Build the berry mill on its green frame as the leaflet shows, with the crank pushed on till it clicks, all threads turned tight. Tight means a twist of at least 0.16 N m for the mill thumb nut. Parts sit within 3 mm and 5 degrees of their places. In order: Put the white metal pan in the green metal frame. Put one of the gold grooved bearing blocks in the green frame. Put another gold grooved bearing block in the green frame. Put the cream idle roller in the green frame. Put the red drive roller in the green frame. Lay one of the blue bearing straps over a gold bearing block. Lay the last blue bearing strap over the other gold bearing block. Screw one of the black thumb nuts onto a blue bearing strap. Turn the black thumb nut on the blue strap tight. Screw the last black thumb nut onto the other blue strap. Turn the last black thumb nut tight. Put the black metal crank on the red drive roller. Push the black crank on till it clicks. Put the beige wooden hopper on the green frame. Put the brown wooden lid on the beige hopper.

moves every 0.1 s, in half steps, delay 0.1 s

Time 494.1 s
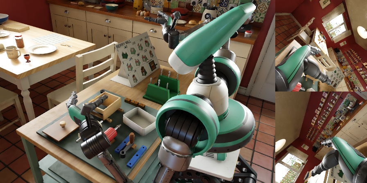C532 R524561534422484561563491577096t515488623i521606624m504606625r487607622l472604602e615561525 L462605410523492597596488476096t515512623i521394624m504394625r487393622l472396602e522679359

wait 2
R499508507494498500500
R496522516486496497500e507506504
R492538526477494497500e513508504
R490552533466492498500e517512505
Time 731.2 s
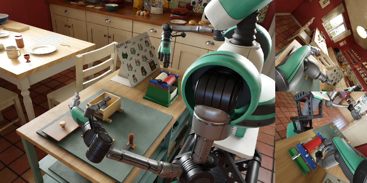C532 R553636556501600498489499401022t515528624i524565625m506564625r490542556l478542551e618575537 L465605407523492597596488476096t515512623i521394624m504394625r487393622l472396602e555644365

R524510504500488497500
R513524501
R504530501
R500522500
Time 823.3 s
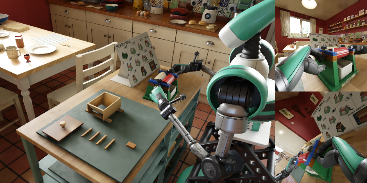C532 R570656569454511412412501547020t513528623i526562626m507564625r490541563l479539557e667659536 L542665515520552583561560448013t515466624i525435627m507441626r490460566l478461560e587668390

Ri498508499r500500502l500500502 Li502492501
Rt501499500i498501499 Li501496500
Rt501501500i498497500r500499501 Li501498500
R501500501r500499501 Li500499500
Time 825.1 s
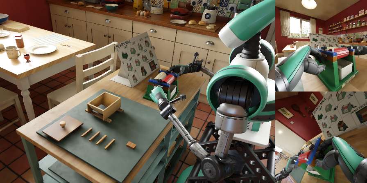C532 R568657565453512412412501547034t515522624i524570626m507571625r490540566l479539560e668660534 L542665515521552583561560448010t515466624i524441625m507441626r490460566l478461560e586668390

Rt500503500i500494500m500495500
Rt500503500i500494500m500495500
Rt500503500i500494500m500495500
Rt500499500i499499499m500495500
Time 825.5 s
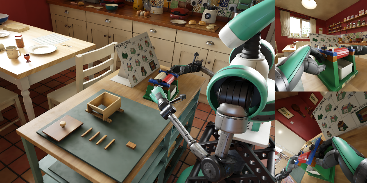C532 R568657565453512412412501547022t515526624i524563626m507564625r490540566l479539560e668660534 L542665515521552583561560448010t515466624i524441625m507441626r490460566l478461560e586668390

Rm500497500
R501500501t500508498i499493498m500497498r500500499l500500499
R504500504t501517496i499490498m499495497r500500497l501500498
R504500507t501517496i499490498l501500497
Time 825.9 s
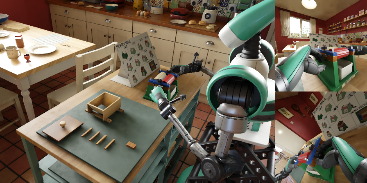C532 R568657565453512412412501547021t515525624i524562625m507561626r490540566l479539559e668659534 L542665515521552583561560448010t515466624i524441625m507441626r490460566l478461560e586668390

R504500507t501517496i498490497m500495498r500500497
R504500507t501515496r500500497l501500497
R503500506t501517495i498489496m500494497
Rt501519494i497488496m499493497r500500497l500501498
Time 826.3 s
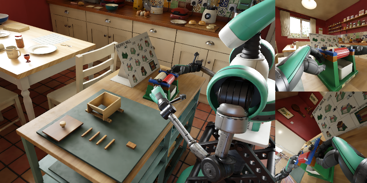C532 R569657566453512412412501547018t515528624i525561626m506561625r490540562l479539556e668659535 L542665515521552583561560448010t515466624i524441625m507441626r490460566l478461560e586668390

Rt502521493i497487495m499492496l500500498
Rr500501497l500500498
Rm500493497l500501498
Rr500501498
R501500501
R499500499r500501498l500501499
R497500497
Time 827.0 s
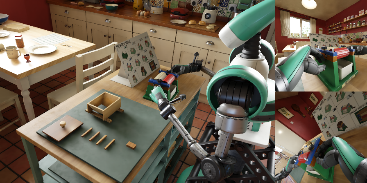C532 R569657566453512412412501547018t515528624i524561626m506561625r490541557l479540552e668659535 L542665515521552583561560448010t515466624i524441625m507441626r490460566l478461560e586668390

R497500494
R497500494
hold
hold
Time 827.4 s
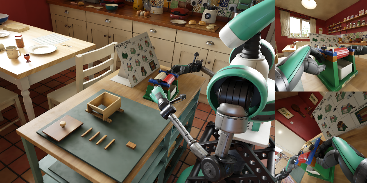C532 R568657566453512413412501547018t515528624i524561626m506560624r490542556l478541551e668659534 L542665515521552583561560448010t515466624i524441625m507441626r490460566l478461560e586668390

hold
R501500501499500499500
R503500506497500494500
R503500508496500493500
R504498510496500493500
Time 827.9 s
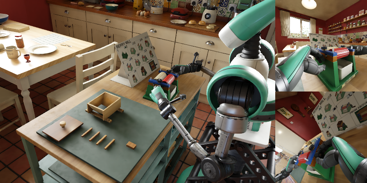C532 R568657566453512412412503547018t515528624i524561626m506560625r490542556l478541551e668659535 L542665515521552583561560448010t515466624i524441625m507441626r490460566l478461560e586668390

R504498510497500494500
R506500511499500496500
hold
hold
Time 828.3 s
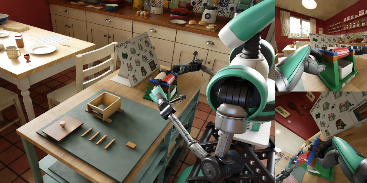C532 R569657567454512412412508547018t515528624i524561626m506561625r490542556l478541551e668658536 L542665515521552583561560448010t515466624i524441625m507441626r490460566l478461560e586668390

hold
R503500506499500496500
R500500500496500493500t501520494r499501500l500501500
R497500497496500493500
R497500494497500494500
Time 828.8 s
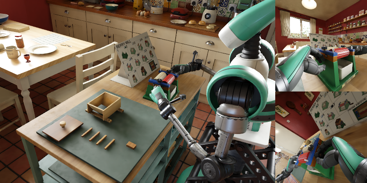C532 R568657566454511412412512547018t514528624i524561626m506561625r490542556l478542551e669658537 L542665515521552583561560448010t515466624i524441625m507441626r490460566l478461560e586668390

R497500494499500496500
hold
hold
hold
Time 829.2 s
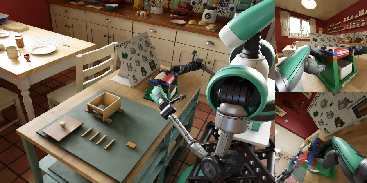C532 R568657566455512412413514547018t514528624i524561626m506561625r490543556l478542551e670657537 L542665515521552583561560448010t515466624i524441625m507441626r490460566l478461560e586668391

hold
L496496490
L491492480
L486486472
L484480468
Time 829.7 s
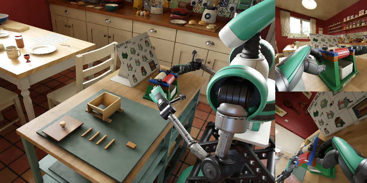C532 R568657566455512412413514547018t514528624i524561626m506561625r490543556l478542551e669657537 L541664513520552583561560448010t515466624i524441625m507441626r490460566l478461560e586667389

Rt503521493 L488462469
L494448472
L495434473
L495432473
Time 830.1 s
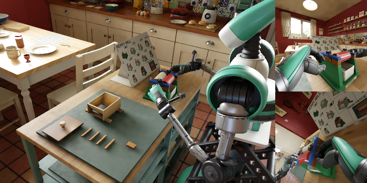C532 R568657566455512412413514547017t514528624i524561626m506561625r490543556l478542551e669657537 L539657507521552583561560448010t515466624i524441625m507441626r490460566l478461560e585666385

L496446479
L497466486
L500482494
hold
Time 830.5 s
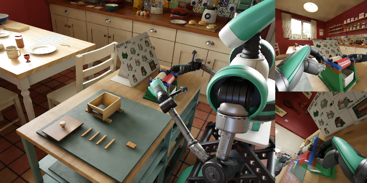C532 R568657566455512412413514547017t514528624i524561626m506561625r490543556l478542551e669657537 L538646503521552583561560448010t515466624i524441625m507441626r490460566l478461560e585666385

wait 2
Rt501511497i499494498m500497499
Rt500501500i500499500m500499500
Rt500499500i500501500m500501500
Rt500499500i500502500m500502500
Rt500498500i500502500m500502500 L499500499
Rt500498500i500503500m500503500
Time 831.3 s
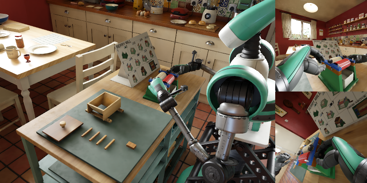C532 R568657566455512412413514547021t514526624i524563626m506562625r490543556l478542551e669657537 L538645503521551583561560448010t515466624i524441625m507441626r490460566l478461560e585666385

Rt500492500i499510500m500509500r500499502l501498502
R500498500t501495500r500498506l500499503
Rt501498500i499506499r500499505l501498505
Rr500499503l500500504
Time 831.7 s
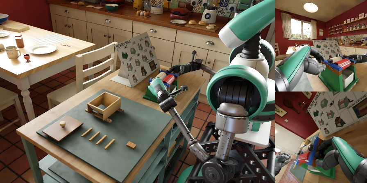C532 R568657565455512412413514546035t514520624i524571626m506570625r490541559l478541553e669657537 L538645503521551583561560448010t515466624i524441625m507441626r490460566l478461560e585666385

Rr500500502l500500502
Rr500500502l500500502
hold
Rr500500502
R503500506r500500502l501500501
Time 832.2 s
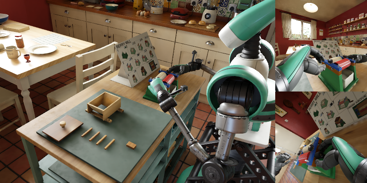C532 R568657565455512412413514547036t515521624i523572625m506572625r490541563l478540558e669657537 L538645503521551583561560448010t515466624i524441625m507441626r490460566l478461560e585666385

R507498513
R514494525e504488516
R523492539r500499501l500499501
R529484542
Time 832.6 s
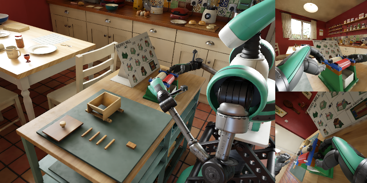C532 R570656569455512412413514547036t515521624i523572625m506572625r490541565l479540559e670656538 L538645503521551583561560448010t515466624i524441625m507441626r490460566l478461560e585666385

R530474532
R534456517
R541438504
R545424497
